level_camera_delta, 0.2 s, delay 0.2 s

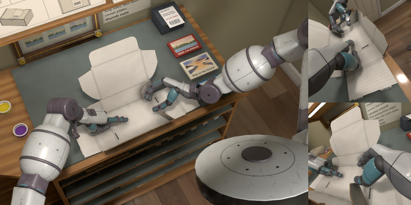R 36 1387 846, -72 58 -38, -47 1 88, 39, tips 21 28 153, 30 88 155, 5 88 154. L -190 1442 732, -9 99 -6, -86 -11 -51, 0, tips 37 -102 107, 39 -183 112, 7 -50 80. Base. Camera 2261, 3 85 52, 100 -3 0

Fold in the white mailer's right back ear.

R577490522501500497501t500499500i499500500m501500501 L498508497497502506500t499500501i501511513m500500500 B500500500
